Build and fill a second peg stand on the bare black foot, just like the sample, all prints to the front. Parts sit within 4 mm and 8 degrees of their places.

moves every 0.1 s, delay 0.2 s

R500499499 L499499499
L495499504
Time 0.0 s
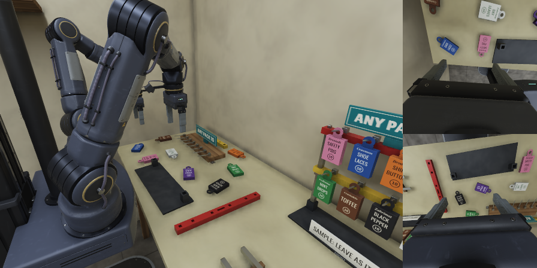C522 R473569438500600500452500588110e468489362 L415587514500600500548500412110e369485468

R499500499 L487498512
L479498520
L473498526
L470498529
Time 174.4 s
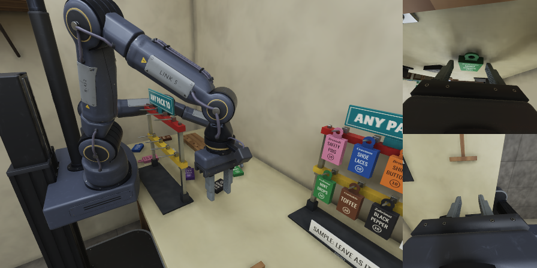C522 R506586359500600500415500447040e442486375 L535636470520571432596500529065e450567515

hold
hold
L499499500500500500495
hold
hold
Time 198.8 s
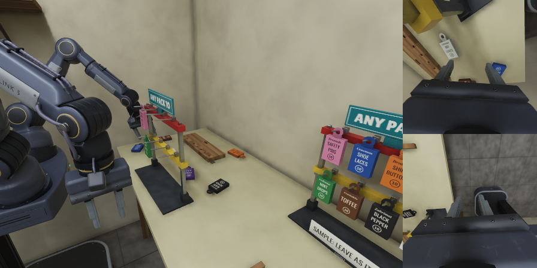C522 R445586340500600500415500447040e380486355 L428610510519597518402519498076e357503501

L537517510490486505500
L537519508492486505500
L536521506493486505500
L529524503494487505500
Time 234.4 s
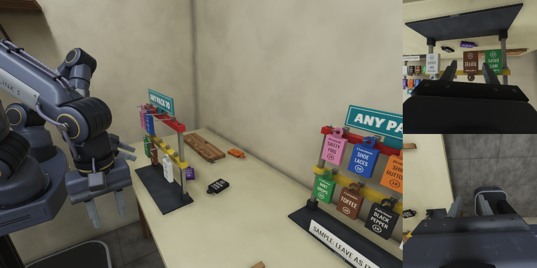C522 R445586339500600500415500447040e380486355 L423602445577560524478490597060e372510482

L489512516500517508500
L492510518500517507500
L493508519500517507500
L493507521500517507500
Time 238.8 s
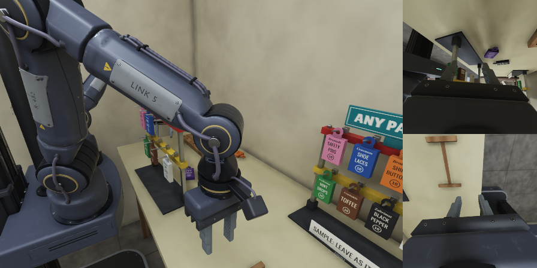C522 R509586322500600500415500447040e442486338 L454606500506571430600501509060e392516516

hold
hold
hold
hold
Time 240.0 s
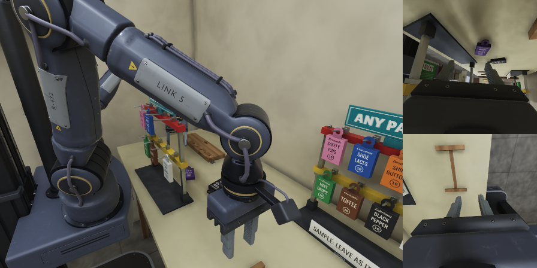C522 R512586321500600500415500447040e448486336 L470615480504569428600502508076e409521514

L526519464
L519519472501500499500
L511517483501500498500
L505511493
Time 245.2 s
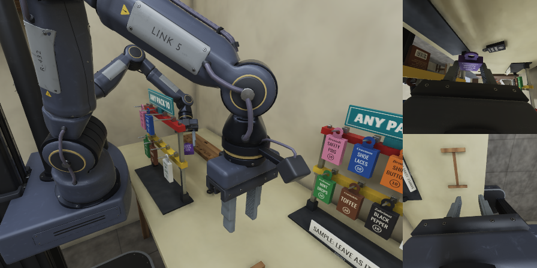C522 R512570321500600500415500447040e447470336 L480603465506571430600500509050e419508509

L501456503507510502500
L501449504508511502500
L501446504508511501500
L500446503507512500500
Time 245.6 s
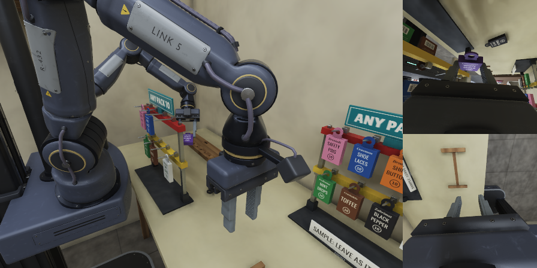C522 R512570321500600500415500447040e447470336 L481586466496577437600503496050e418497502

L499447501507511499500
L498447499508511497500
L497446497509511496500
L495448494509511496500
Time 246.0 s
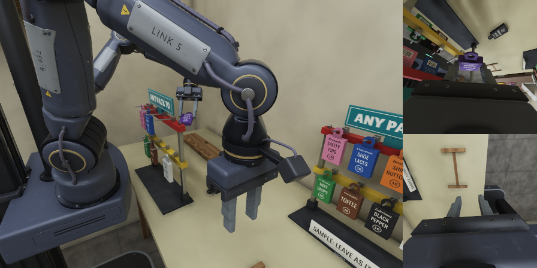C522 R512570321500600500415500447040e448470336 L481562467488585448598502480050e414487493

L493448491509511495500e487483486
L491449489509510494500e485484486
L489450485510510493500e482483484
L486453480510510492500
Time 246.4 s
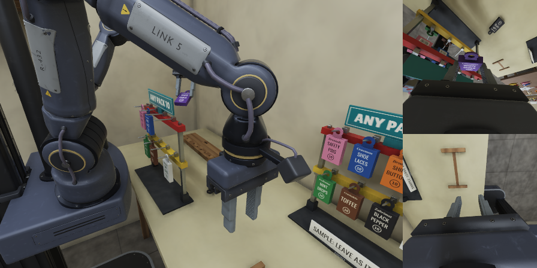C522 R512571321500600500415500447040e448470336 L478537462488593464593497463050e408479486

L483459475510510492500
L480462471510509491500
L477468465511509491500
L475477462512509490500
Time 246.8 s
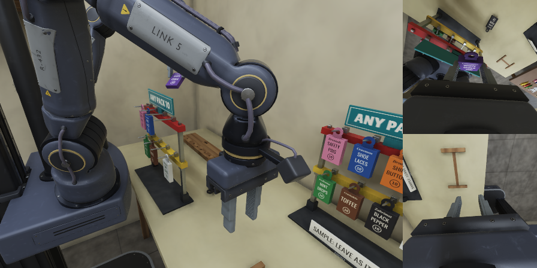C522 R512570321500600500415500447040e448470336 L471519451497598481586492449050e397472479

L474489460512509490500
L472498458511509490500
L473509459512508489500
L475518461512508489500
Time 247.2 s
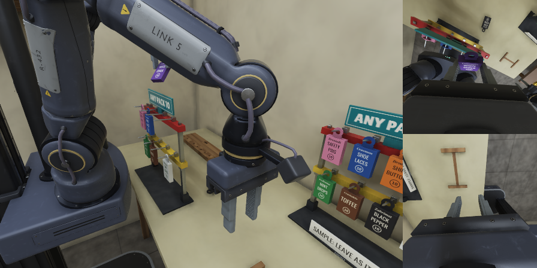C522 R512570320500600500415500447040e448470336 L461515435509599496578490438050e386467473

L477526464512507489500
L480532468512507489500
L484538473513507489500
L487543477513507488500
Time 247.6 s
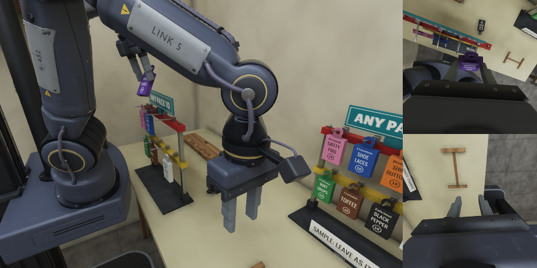C522 R512570321500600500415500447040e448470336 L450529418529595515567491426050e382466469

L491545482513506488500
L495548487513506489500
L501549493513505489500
L505547499513505489500e536506463
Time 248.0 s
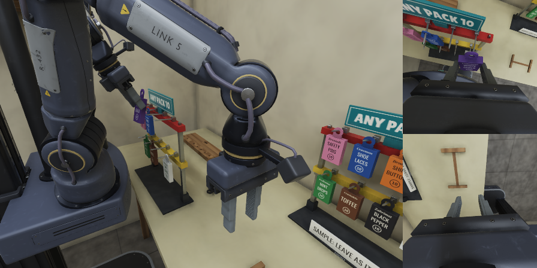C522 R512570320500600500415500447040e448470336 L448549411547583530559496419050e391465460

L509538505511505490500
L511526508508503493500
L506512506504501496500
hold
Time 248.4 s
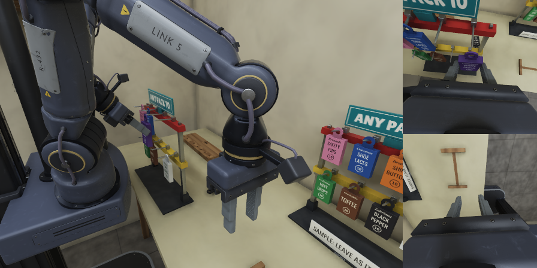C522 R512570320500600500415500447040e448470336 L452563412558572538554500416050e403468446

hold
hold
L504501503
L508502506500501500500
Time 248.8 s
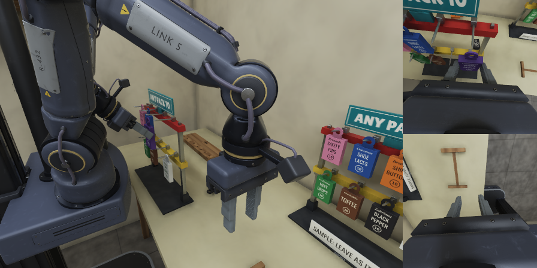C522 R512570321500600500415500447040e448470336 L452564413560571538554500416050e404468444

L510502508
L511500509
L512500509
L512500509
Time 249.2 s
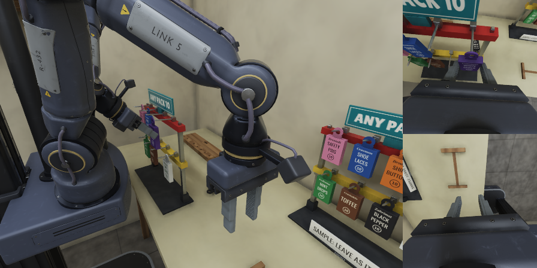C522 R512570321500600500415500447040e448470336 L458565416560571538553500415050e405469446

L510501509
L509501508
L507502505
L504503504
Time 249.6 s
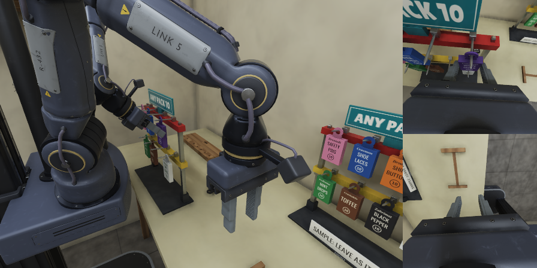C522 R512570321500600500415500447040e448470336 L462566419560571538553500415050e407469448

hold
L499500501
hold
L499499500
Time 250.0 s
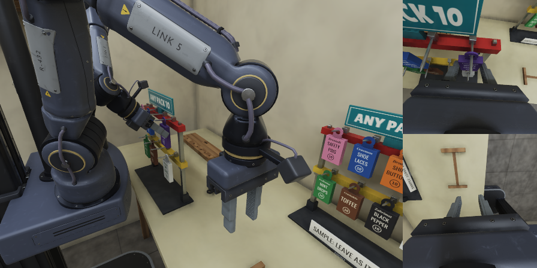C522 R512570321500600500415500447040e448470336 L464567420560571538553500415050e408470448

L499499500500500500510
hold
hold
hold
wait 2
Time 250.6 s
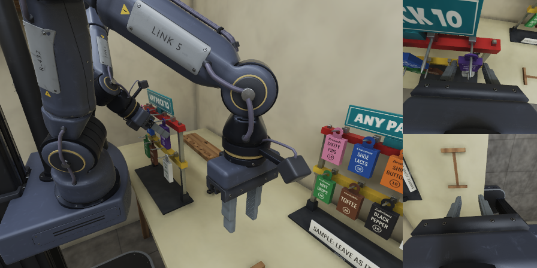C522 R512570321500600500415500447040e448470336 L464567420560571538553501415060e408470448

hold
hold
L498500501
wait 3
R498501509500503496500 L487496493
R497503519499507492540 L475493486500500501500
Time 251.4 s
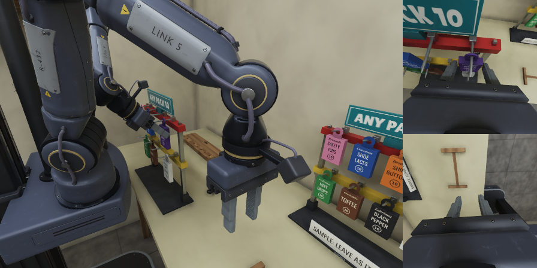C522 R513571321501600500415501448040e448470336 L463567420560571538553501415060e408470448

R493501526499510489540 L467490483499500505500
R491498531500512487540 L464486485498500511500
R491496533501513486540 L463476493498500515500
R492494534502514486540 L465467503497500518500
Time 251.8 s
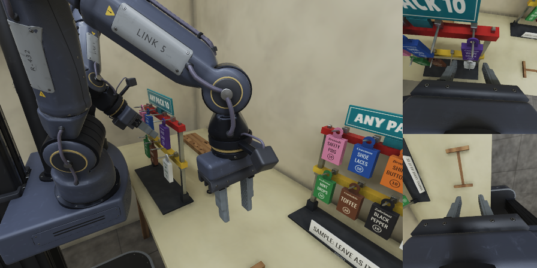C522 R511571331515599498410513459040e438468335 L451563413554576537553504415060e402467449

R493494535503514487540 L475461516496500518500
R494495536504514488500 L487459527496499517500
R497497539505514489500 L498459534495499516500
R501499540506514490500 L506464537495499514500
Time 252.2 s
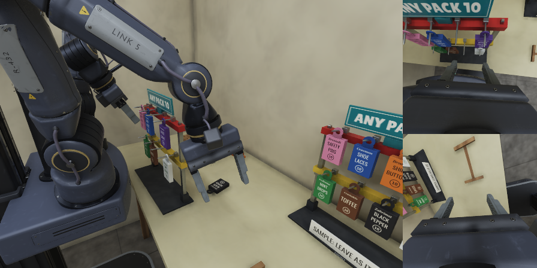C522 R508569348536593496408535482092e427468332 L440545421530590532550514415060e387465464

R506504543507515491500 L513467541495499512500
R510509544509516492500 L518472543495498511500
R513514543510515494500 L523480542495498509500
R515519544511515496500 L526485543494499508500
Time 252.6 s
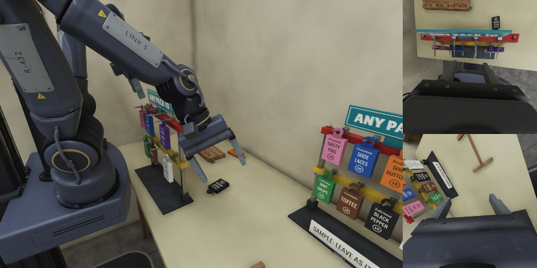C522 R512572366547588496412547506092e434468334 L447532438513596525549516414060e378467472

R516524544512515498500 L528492543494499506500
R515528544512515500500 L529499544494499505500
R513530543512514502500 L528508543493500504500
R510531542512514504500 L526516541493500503500
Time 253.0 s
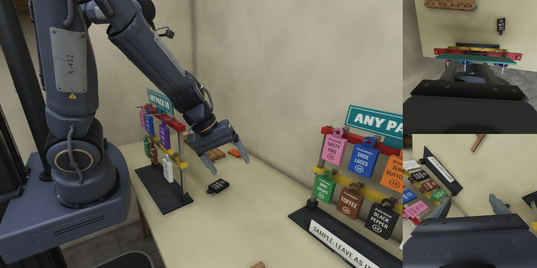C522 R519583386548588501417545533092e457472343 L460530457503599515549512413060e384468475

R506532541511513506500 L522525537493499502500e520509516
R502533542511512507500 L518531535493500501500
R499533543510511508500 L511529530493500500500
R495533542509511509500 L505521522495500499500
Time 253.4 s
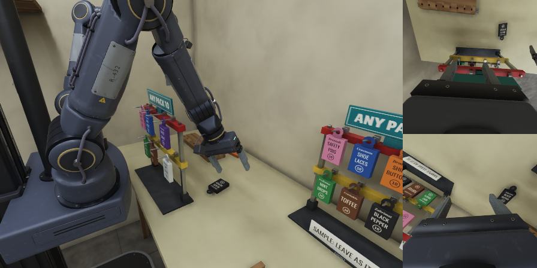C522 R522596402542591506421533552092e475480357 L470539471499600505548505413060e393472481

R491533541508510509500 L501510512
R489534541508509509500 L500503504499500500500
R487535540507508510500 L499499500500500500500
R485536537506508510500e521534524 L499499499
